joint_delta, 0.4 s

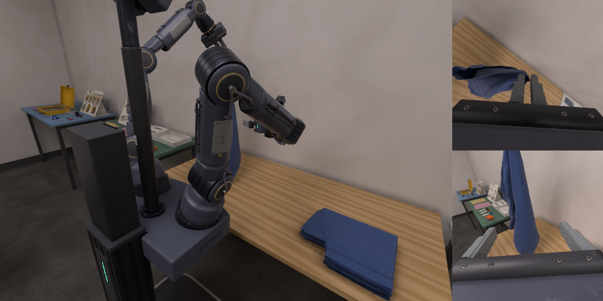R joints 4 -14 -21 129 68 66 59, 369 -183 1228, 57 81 -14, 82 -58 0, 110. L joints -45 21 -22 37 -14 86 48, 526 120 1482, 68 -19 -71, 33 -79 52, 10. Torso joints 562. Base. Camera -385 -612 1458, 73 57 -38, 62 -78 2

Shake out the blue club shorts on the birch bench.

L522512522471495534325496 B500500500
